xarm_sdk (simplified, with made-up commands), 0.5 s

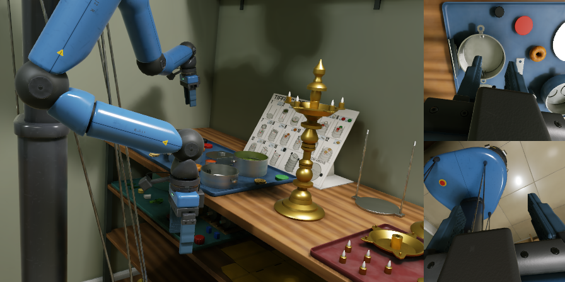R 190 -217 851, 0 0 -100, 0 -100 0, 94. L 431 657 1030, 17 7 -98, 14 -99 -5, 36. Base. Camera -46 -1080 1308, 31 92 -24, 95 -30 8
right.set_servo_cartesian([189.8, -217.1, 850.7, 179.8, 0.1, 0.0])
right.set_gripper_position(850)
left.set_servo_cartesian([430.6, 656.6, 1030.2, -177.3, -10.5, 7.6])
left.set_gripper_position(329)
base.move(0.0, 0.0, 0.0)

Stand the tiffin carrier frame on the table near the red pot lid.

right.set_servo_cartesian([190.0, -216.6, 850.8, 179.8, 0.1, 0.0])
left.set_servo_cartesian([431.0, 657.3, 1029.6, -177.3, -10.4, 7.6])
base.move(-37.1, 20.6, -17.1)
